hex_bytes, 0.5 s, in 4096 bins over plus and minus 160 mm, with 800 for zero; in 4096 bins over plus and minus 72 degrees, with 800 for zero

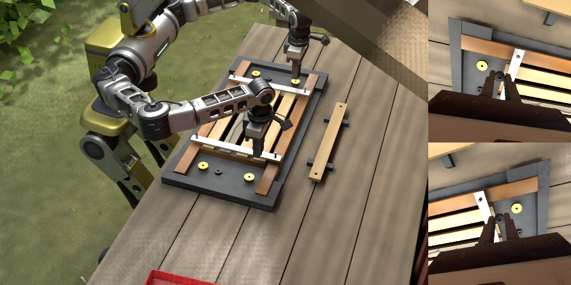R 113 1184 1310, 0 100 0, -36 0 -93, 21. L 260 1184 1692, 1 100 0, -36 0 -93, 21. Base. Camera 2130, -1 66 75, 100 1 0

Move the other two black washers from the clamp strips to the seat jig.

561A20ACF800800800FFF5615DFAD7800800800FFF800800800
